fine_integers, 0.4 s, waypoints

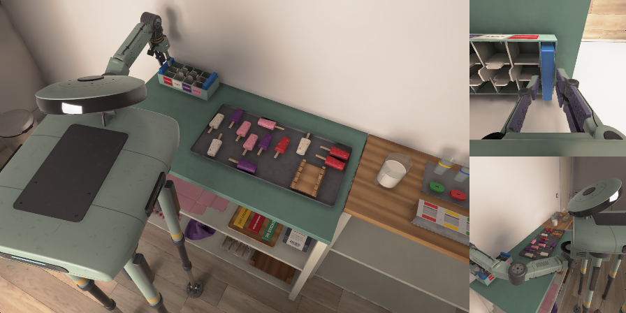R 897 161 101, 20 -4 -98, 24 97 0, 31. Base. Camera -385 -463 1124, 60 12 -79, 22 -98 2
89714,16107,10081,3514,29173,-307,3086,0,0,0

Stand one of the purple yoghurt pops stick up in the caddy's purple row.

87540,12877,16674,3513,29162,-292,2789,2,-13,-2
